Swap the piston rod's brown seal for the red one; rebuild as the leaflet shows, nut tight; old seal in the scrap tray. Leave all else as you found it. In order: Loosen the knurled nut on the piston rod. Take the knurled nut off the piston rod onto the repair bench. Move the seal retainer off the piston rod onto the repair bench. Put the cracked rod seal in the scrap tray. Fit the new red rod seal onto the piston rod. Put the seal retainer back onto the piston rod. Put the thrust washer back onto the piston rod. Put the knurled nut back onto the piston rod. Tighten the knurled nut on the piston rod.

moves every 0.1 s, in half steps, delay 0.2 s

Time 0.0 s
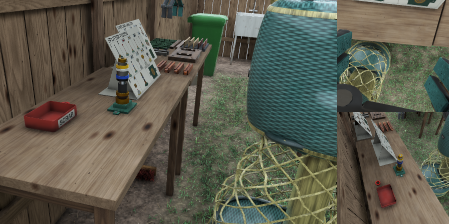C523 R507538617500600500541500591112e614455665

hold
B505500500
B518500500
B533500499
B541500499
B539500499
B529500499
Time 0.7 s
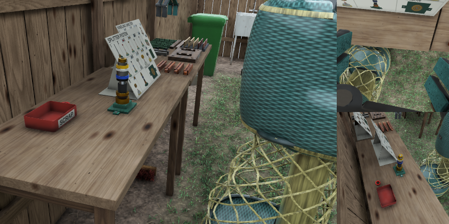C523 R493539624500600500541500591112e603455670

R506494495 B514500500
hold
hold
hold
hold
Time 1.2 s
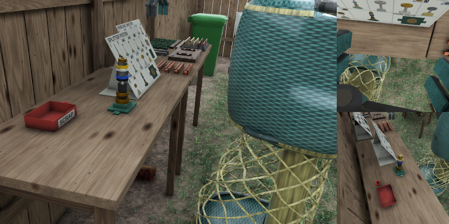C523 R489538626500600500541500591112e596455673

hold
hold
hold
Re495514514
Re494528527
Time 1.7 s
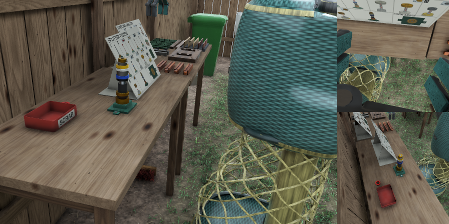C523 R488538626500600500541500591112e596455674

Re491532530
R499500497500500500460e491530528
R496504488500502500460e487516513
R492508476500504500460e483500493
R484512453500516500460e470482473
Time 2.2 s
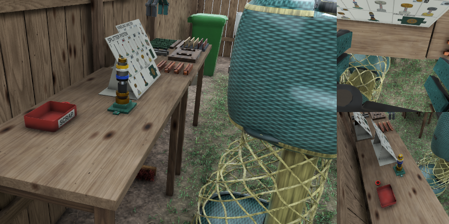C523 R488539625500600500541500591099e594462680

R477518431500532500481e455470452
R471524415500552500500e447456432
R468526405500568500500e445448414
R468526401500574500500e444446401
R468528401499576502500e446452395
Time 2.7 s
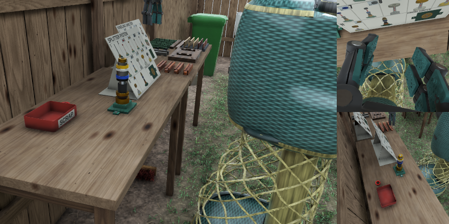C523 R482545606501600500572499569054e581453664

R467530403499578502500e447454389
R469528404499576502500e449460383
R467528403499576502500e451466380
R467528403499578502500e455472375
R469528404499576502500e460478371
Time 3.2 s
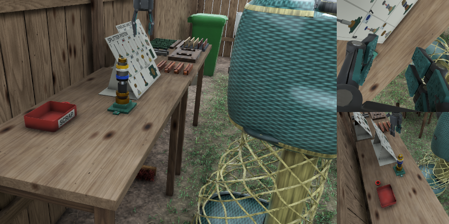C523 R473553579501600500600499503054e566441633

R469528404499576502500e462486368
R469530404499576502500e465494367
R466530404499574502500
R469528411499556502500e473506373
R474526422499538502500
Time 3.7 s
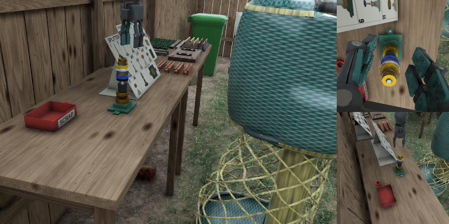C523 R463562551501600500573500432054e556438596

R482520444499520502500
R488514468
R495508487
hold
hold
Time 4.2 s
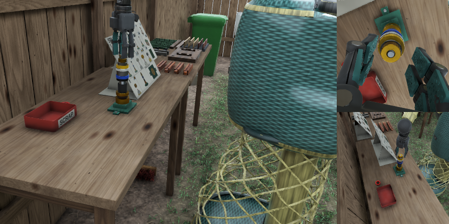C523 R460567540500600500564500423054e551441579

hold
hold
R498516503500502500500
R497530505500502500485
R498524503
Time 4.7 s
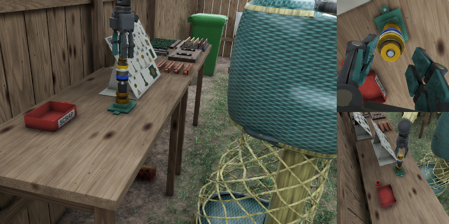C523 R460569540500600500564500423054e550441579

R499508502500500500469
hold
hold
hold
R500500500500492500500
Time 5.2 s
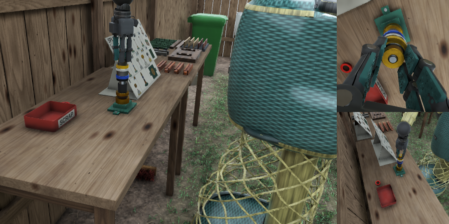C523 R459571540500600500564500423029e549442579

R500500500500452500490e483510549
R500500500500408500500
R500500500498388499500e466526600
R500500500498384499500
R500500500498384499500e461540599
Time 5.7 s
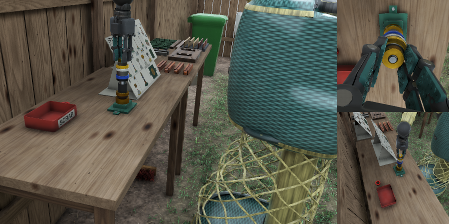C523 R459571540500600501595500470028e544445592

R500502500499386497500
R500502500499386497500e461552590
R500502500499384497500
R499502502499386497500e464560577
R500502500499386497500
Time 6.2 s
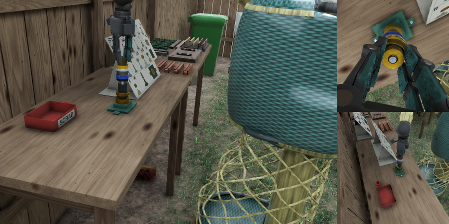C523 R459571540500600501562500578028e535457615

R499502502499386497500e466562564
R500502500500386500500e468562561
R499502502500388500500
R499502502500390500500e474558545
R499504502501392498500
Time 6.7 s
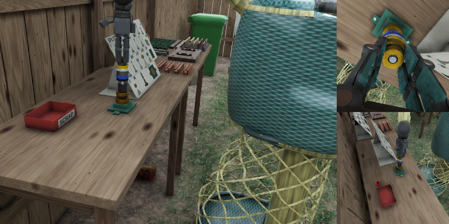C523 R459570540499600501470499595028e527472631

R499504502501392498500e475558536
R499504502500392500500
R499504502498392499500e480556530
R499504502500392500500e481556528
R499504502500392500500
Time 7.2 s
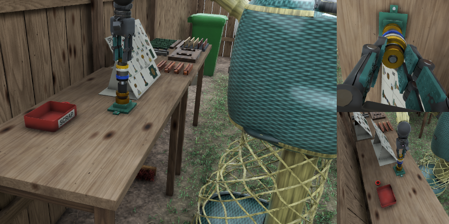C523 R459570540499600500403499523028e521487641

R499504502501396498500e483548518
R499504502501396498500
R501504503500396500500e484548516
R501504503500396500500
R501504503501396498500e486544510
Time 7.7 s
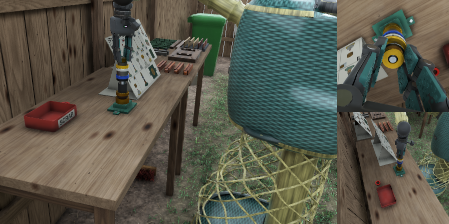C523 R459570540499600500428499430028e517499646

R499504502501396498500
R499504502501396498500e487542508
R501504503500396500500
R501504503501396498500e489538505
R501504503501396498500
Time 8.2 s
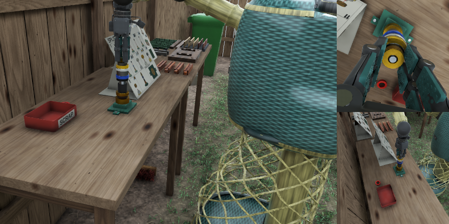C523 R459570540500600499519500402028e514510648

R501504503501396498500e491534503
R501504503500418500513
R501506503500462500500
hold
hold
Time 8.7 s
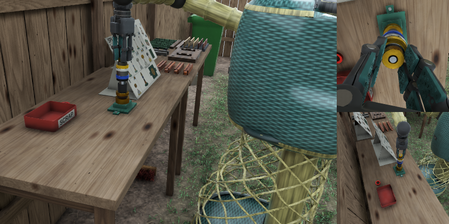C523 R459570541500600499581500442042e512517649

R501498496
hold
hold
hold
R500500500500544500500e501492498
R500500500500588500500e505478496
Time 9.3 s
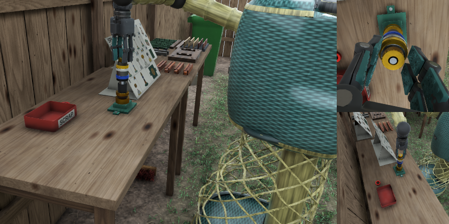C523 R459570540500600500581500442041e512516649

R500500500500602500500e508470496
R501498498500602500500e509466494
R501498498500602500500e509466494
R500498500500604500500e511464495
R502500501500604500500e512462493
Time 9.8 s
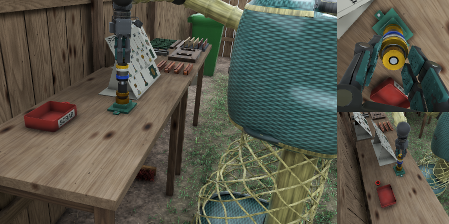C523 R459571540500600500513500401041e514509648

R500498500500604500500e511462491
R501498498500604500500e511462491
R500500500500604500500e512460489
R500500500500604500500e513460487
R500498500500602500500
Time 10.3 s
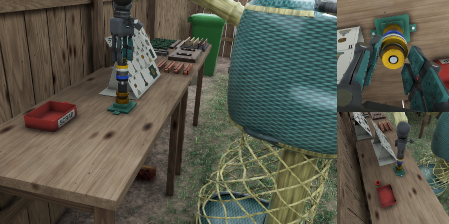C523 R459571540500600500418500443041e517498645

R500498500500604500500e516456484
R500498500500606500500
R500500500500606500500e517454478
R501498498500608500500e519452476
R501498498500608500500e519450472
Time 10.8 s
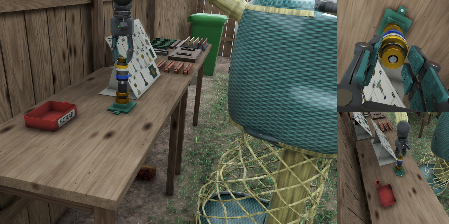C523 R459571541500600500404500528041e521485640

R500498500500608500500e521446469
R500500500500610500500e523446462
R500498500500610500500e525446459
R500498500500612500500e526446455
R500498500500614500500e528444449
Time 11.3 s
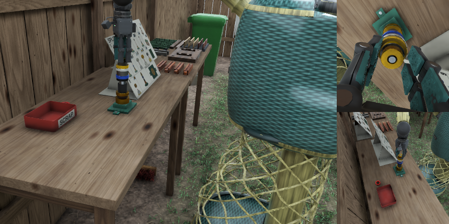C523 R459571540500600500476500597041e527471631

R501498498500614500500e529444443
R501498498500614500500
R501500498500614500500e533446430
R500498500502614501500e531452429
R500498500500612500500
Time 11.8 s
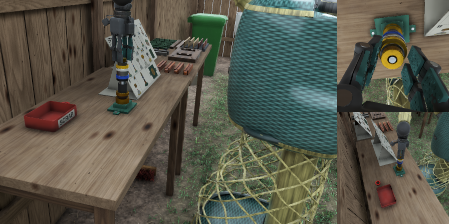C523 R459571540500600500582500558041e536456614

R501498498500612500500e533458419
R501498498500614500500
R500500500500612500500e533468409
R500500500500612500500e532474410
R500500500500588500481
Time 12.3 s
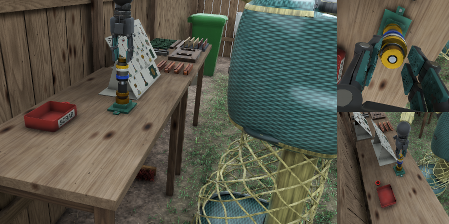C523 R459570540500600500593500464041e545445591

R500498500500540500500
R500500500
R500500500500500500500
hold
hold
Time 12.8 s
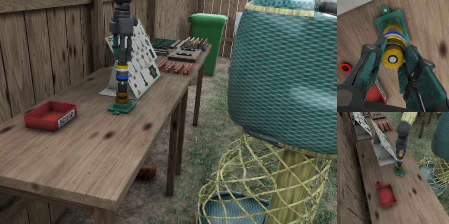C523 R459570540500600500564500423029e548442581

R500500500500450500490e486508546
R500500500500402500500
R500500500500386500500e465528597
R500500500500386500500
R500500500498384499500e464542596
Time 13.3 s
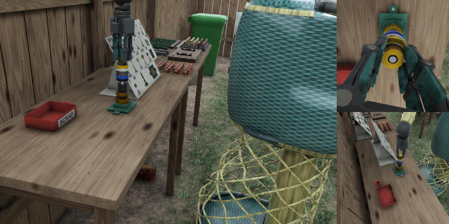C523 R459570540500600501596500470029e543446594

R500500500498386499500e463548593
R500502500498386499500
R500502500498384499500e464556582
R500502500499384497500e463562579
R499502502499386497500e464562570
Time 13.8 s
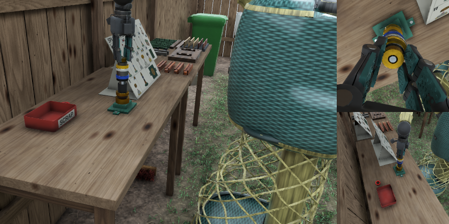C523 R459570540499600501570500572029e535458617

R499502502501388498500e467560562
R499502502500386500500
R499502502500388500500e472560549
R499502502500390500500
R499502502501392498500e474558538
